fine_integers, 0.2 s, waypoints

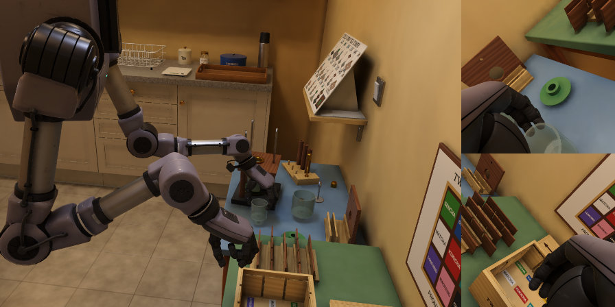R 346 -286 251, 2 -5 -100, 100 2 2, 24, tips 15 27 125, 22 66 125, 5 66 125, -11 40 66, -27 38 60. L 549 201 83, 0 0 -100, -85 53 0, 51, tips 15 -11 124, 23 -78 125, 5 -78 125, -11 -40 63, -27 -38 57. Base. Camera 192 -938 792, 19 89 -40, 98 -19 5
34555,-28553,25131,21639,22080,-261,2384,1528,2733,12461,2219,6631,12529,500,6603,12525,-1131,4011,6573,-2709,3785,5988,54853,20067,8277,15206,-27463,-48,5148,1516,-1143,12433,2327,-7766,12521,500,-7816,12503,-1140,-4042,6296,-2714,-3785,5696,0,0,0

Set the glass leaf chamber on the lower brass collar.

34580,-28534,25125,21638,22080,-257,2335,1541,2778,12413,2210,6638,12527,500,6671,12526,-1154,4043,6556,-2720,3801,5944,54955,20073,10177,15211,-27473,-40,3616,1612,-2609,12254,2227,-6863,12421,500,-6911,12327,-1139,-4045,6061,-2711,-3784,5573,5,5,0
